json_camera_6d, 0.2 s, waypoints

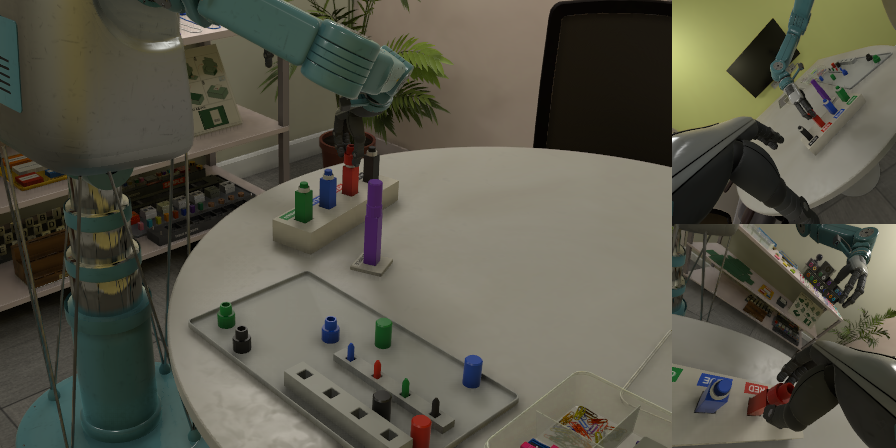R 27 -135 1648, -3 90 44, -43 -41 80, 36, tips 16 21 124, 21 72 125, 4 72 125. L -108 -354 1839, 17 94 28, -71 -8 70, 96, tips 15 12 123, 21 -106 124, 4 -106 125. Base. Camera 747, 2 -89 -45
{"right": {"position": [0.027, -0.135, 1.648], "rotation": [-0.902, 0.168, -0.398, -0.431, -0.412, 0.803], "gripper": 0.036, "thumb": [0.016, 0.021, 0.124], "index": [0.021, 0.072, 0.125], "middle": [0.004, 0.072, 0.125]}, "left": {"position": [-0.108, -0.354, 1.839], "rotation": [-0.679, 0.321, -0.661, -0.714, -0.079, 0.696], "gripper": 0.096, "thumb": [0.015, 0.012, 0.123], "index": [0.021, -0.106, 0.124], "middle": [0.004, -0.106, 0.125]}, "base": [0.000, 0.000, 0.000]}

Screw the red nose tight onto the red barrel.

{"right": {"position": [0.027, -0.135, 1.648], "rotation": [-0.627, 0.329, -0.706, -0.779, -0.295, 0.554], "gripper": 0.037, "thumb": [0.016, 0.021, 0.124], "index": [0.021, 0.073, 0.125], "middle": [0.004, 0.073, 0.125]}, "left": {"position": [-0.108, -0.354, 1.839], "rotation": [-0.679, 0.320, -0.661, -0.714, -0.078, 0.696], "gripper": 0.096, "thumb": [0.015, 0.012, 0.123], "index": [0.021, -0.106, 0.124], "middle": [0.004, -0.106, 0.125]}, "base": [0.000, 0.000, 0.000]}
